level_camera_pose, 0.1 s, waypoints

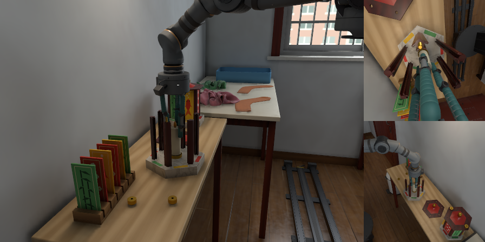R -27 332 893, 0 100 0, 97 0 25, 33. Base. Camera 1214, 0 31 95, 100 1 0
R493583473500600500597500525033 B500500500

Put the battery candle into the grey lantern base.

R493585473499600500597501525028 B500501500
